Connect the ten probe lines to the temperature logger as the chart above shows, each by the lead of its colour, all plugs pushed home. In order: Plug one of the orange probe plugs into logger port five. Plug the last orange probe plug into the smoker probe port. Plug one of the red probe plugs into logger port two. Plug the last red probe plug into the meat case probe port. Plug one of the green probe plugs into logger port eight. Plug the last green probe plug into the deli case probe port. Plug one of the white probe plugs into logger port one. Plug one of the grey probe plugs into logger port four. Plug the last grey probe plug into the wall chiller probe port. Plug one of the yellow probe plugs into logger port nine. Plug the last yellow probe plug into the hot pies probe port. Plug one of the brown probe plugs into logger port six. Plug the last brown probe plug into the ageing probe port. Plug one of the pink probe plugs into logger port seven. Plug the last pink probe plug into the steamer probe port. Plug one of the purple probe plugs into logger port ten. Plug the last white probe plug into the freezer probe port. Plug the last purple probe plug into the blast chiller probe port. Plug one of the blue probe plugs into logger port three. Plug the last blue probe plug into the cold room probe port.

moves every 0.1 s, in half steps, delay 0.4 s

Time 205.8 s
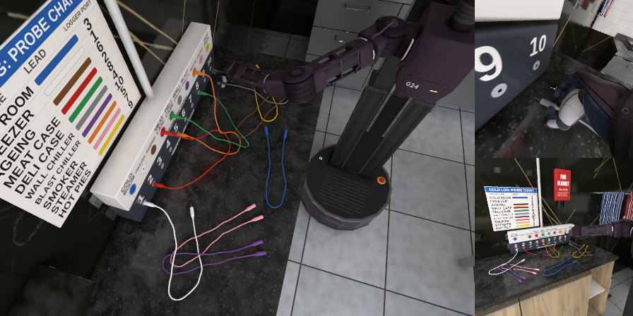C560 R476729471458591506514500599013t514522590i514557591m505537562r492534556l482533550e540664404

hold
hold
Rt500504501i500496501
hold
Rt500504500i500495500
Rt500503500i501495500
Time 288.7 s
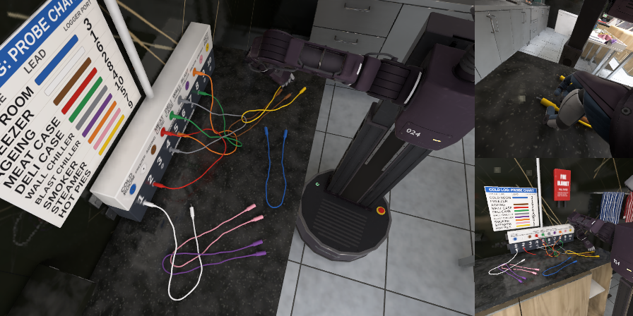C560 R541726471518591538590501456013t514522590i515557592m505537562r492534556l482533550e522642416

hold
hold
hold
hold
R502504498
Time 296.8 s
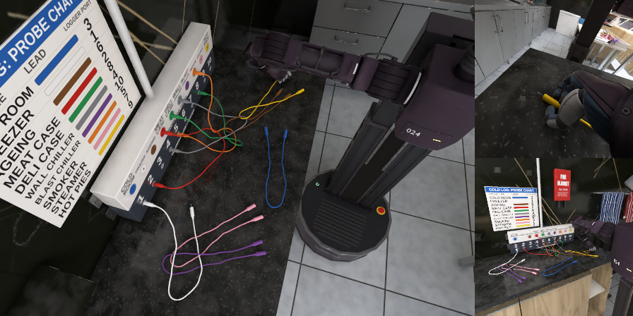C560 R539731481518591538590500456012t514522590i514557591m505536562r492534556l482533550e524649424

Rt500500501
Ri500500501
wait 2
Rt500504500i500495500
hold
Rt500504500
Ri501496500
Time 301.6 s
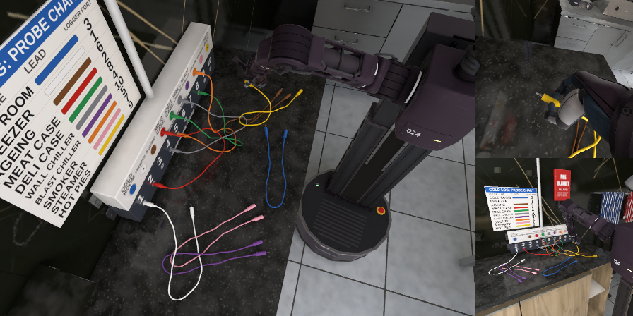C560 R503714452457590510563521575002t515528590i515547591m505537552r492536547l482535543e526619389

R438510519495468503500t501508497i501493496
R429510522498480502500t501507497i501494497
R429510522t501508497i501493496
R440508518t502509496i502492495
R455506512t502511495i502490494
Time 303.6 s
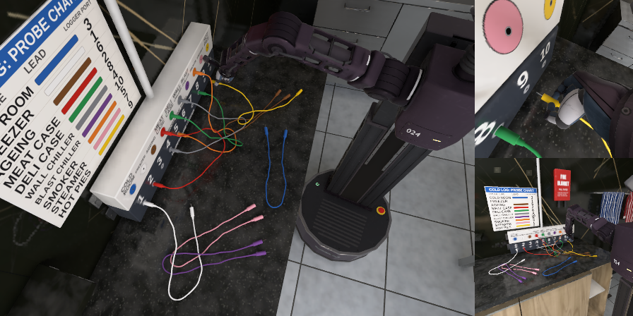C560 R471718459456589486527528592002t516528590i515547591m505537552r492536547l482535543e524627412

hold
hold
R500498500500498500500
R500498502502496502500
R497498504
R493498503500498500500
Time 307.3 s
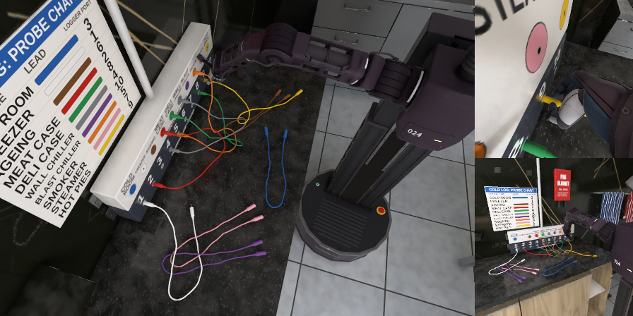C560 R463718462446584493532528591001t513529590i515547591m505537552r492536547l482535543e522634411

R492500499t504516491i504484490
R496500497t501506497i501494497
R499500496t500499500i500501500
R501500496t500497500i499503500
Rt500495501i499505500
R505496497t501491501i499509500m500499504r500500503l500498502
R517484497t502494501m500500505r500499503l500499502
R533470496t502498500i500504500m500500505r500498506l500498505
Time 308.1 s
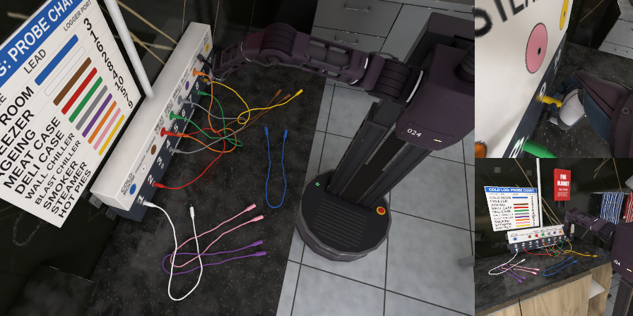C560 R463718462445583493532528591002t512529590i515548592m505537552r492536547l482535543e522634410

R561466488m500500505r500499504l500500503
R583468480i500499500m500500505r500500503l500500502
R598474473m500500504r500500502l501500501
R601480467500500498500l500500501
R604488463r500500502l501499502
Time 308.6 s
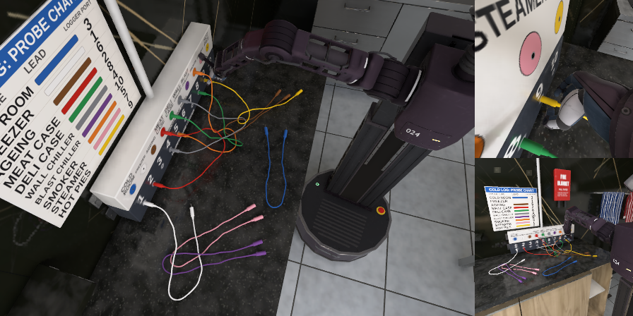C560 R466716461445583493531528591014t514521591i514558592m505537557r492535550l482534546e523629409

R602492463l500500501
R595494466r500500501l500500501
R586494471l500500501
R569494476
R554496481
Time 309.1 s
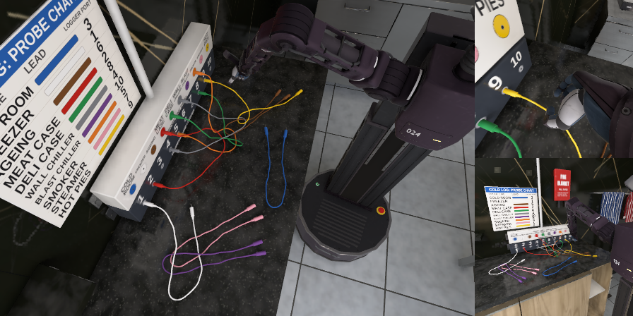C560 R489710455445583493531528591013t514522590i514557592m505537562r492534554l482533549e528614401

R530496489
R513498494
hold
hold
hold
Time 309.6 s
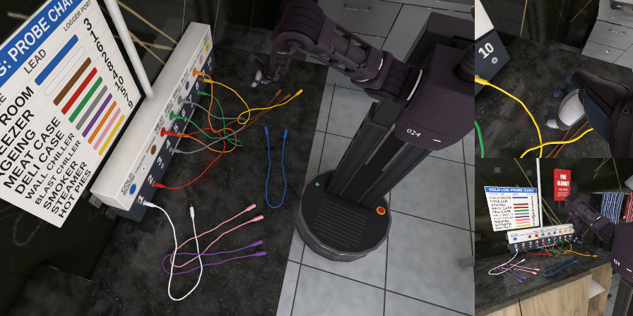C560 R509708448446584493531528591013t514522590i514557592m505537562r492534555l482533550e531609395

R527502495500504500500
R552504491502510500500e499502496
R553502489502522498500
R538502490505532497500
R528502493505538495500
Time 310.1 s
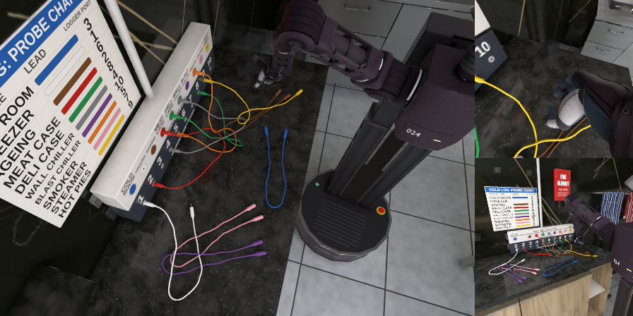C560 R510708448446584493532528591013t514522590i514557592m505537562r492534555l482533550e531609395

R525502494505540495500
R523500494503540494500
R525500494503540494500
R525500494503540494500
R525500494503538494500
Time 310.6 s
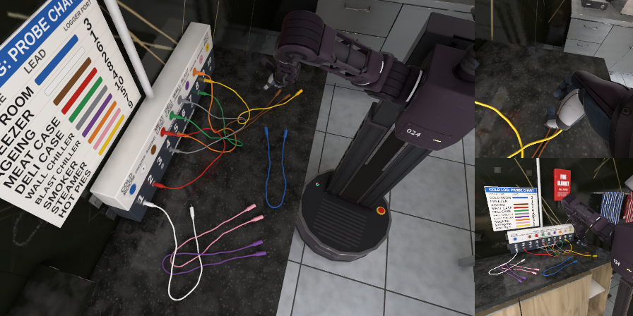C560 R521709446448585509553524581013t514522590i514557592m505537562r492534555l482533550e531611388

R525502494501538494500
R525502494501540494500
R525502494501540494500
R525500494501538494500
R525500494501538494500
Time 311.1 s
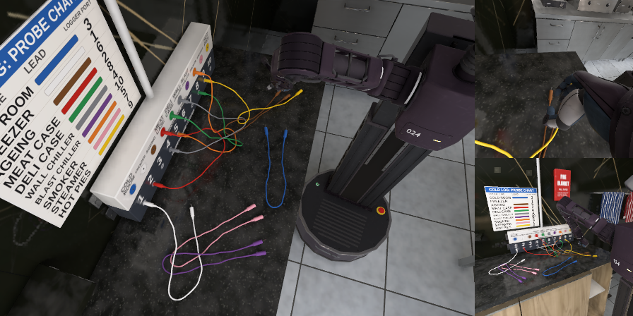C560 R527709446458587528579519559013t514522590i514557592m505537562r492534555l482533550e530615378

R525500494501538494500
R525502494499540494500
R525502496499540494500
R525502496499538496500
R525500496499538496500
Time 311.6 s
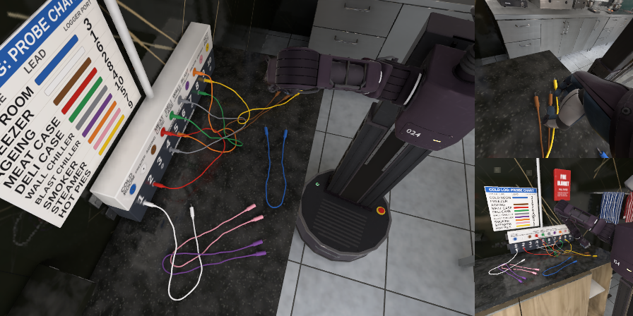C560 R534710445475588540595514528013t514522590i514557592m505537562r492534555l482533550e528620373

R525500496497540493500
R525500496497540493500
R525502496497538495500
R525502496497538495500
R525502494497540495500
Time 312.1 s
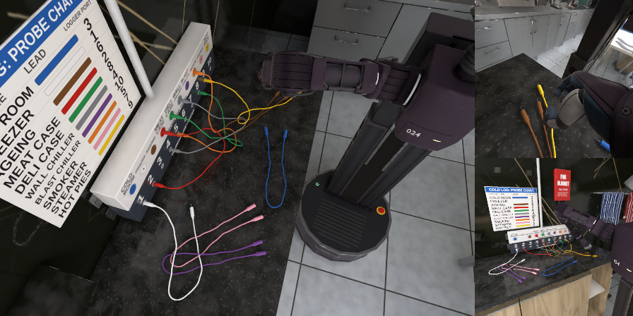C560 R540710444494589545599510494013t514522590i514557592m505537562r492534555l482533550e526624375

R525502496497540495500
R525502496497540495500
R525502496494538497500
R529504495494534497500
R534506494496528497500
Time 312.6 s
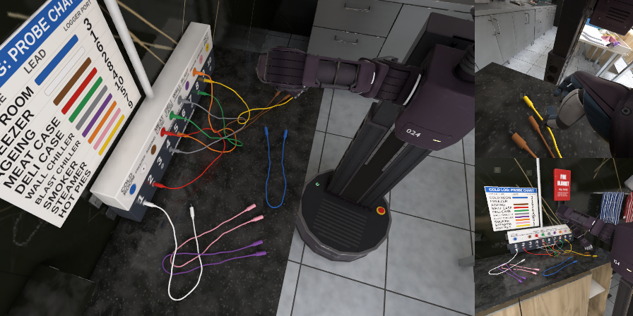C560 R547711443514590541592505460013t514522590i514557592m505537562r492534555l482533550e523627382

R538516492498518498500
R536524494500508500500
R523518496
hold
R503500496
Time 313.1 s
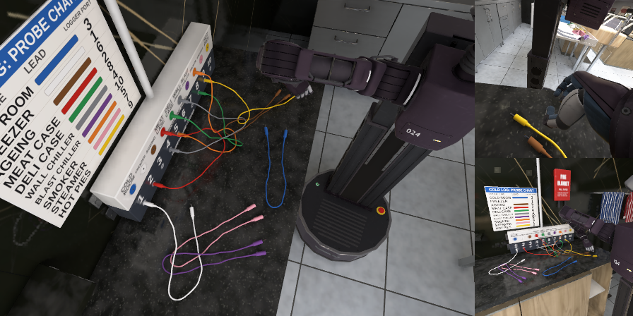C560 R554712442527591532576500435013t514522590i514557592m505537562r492534555l482533550e522630391

hold
hold
hold
R495510526500504500500
R489522551500508500500
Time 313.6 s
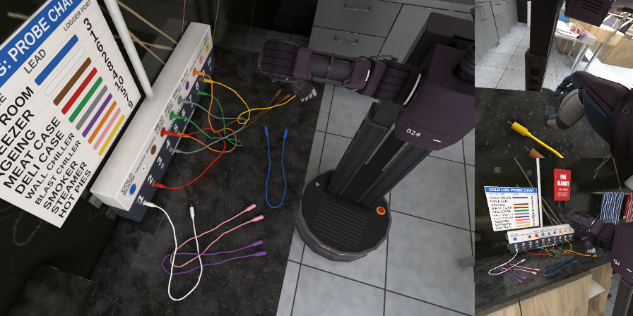C560 R558715441528591532575500434013t514522590i514557592m505537562r492534555l482533550e521631394

R484538566500510500500
R487548563500512500500
R493554539500508500500
R497554518
R500542502
R500530498
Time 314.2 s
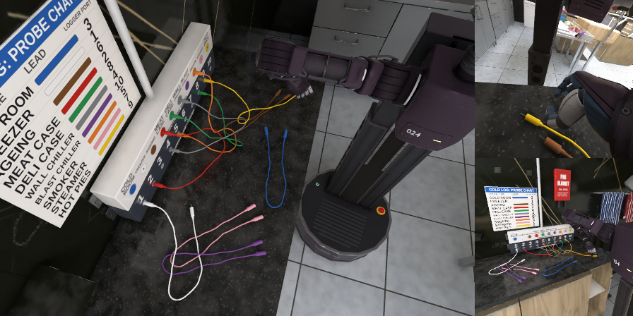C560 R556720450530591530572500430013t514522590i514557592m505537562r492534555l482533550e520636403

R501516496
hold
hold
hold
Rt499500501
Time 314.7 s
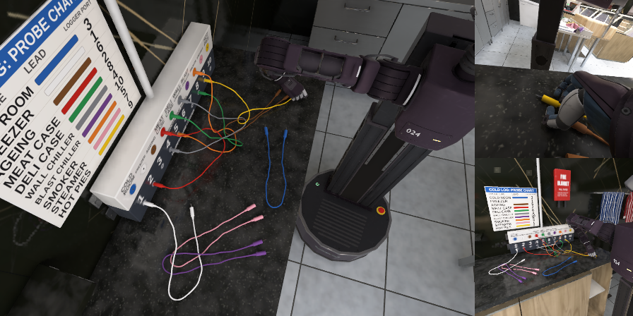C560 R555731455531591529569499428013t514522590i514557592m505537562r492534555l482533550e521644413

Ri499501501
hold
hold
Rt499501501i499500501
Rt500505501i501496501
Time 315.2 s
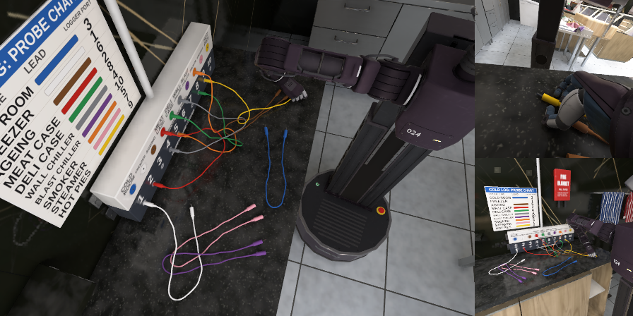C560 R555732455531591529569500428012t515522590i515557591m505537562r492534555l482533550e521645413

hold
Rt500504500i501495500
Ri500495500
Rt499502500i500495500
Rt499498500i499500500
Rt500508497i502492496m500500499r500500499l500500499
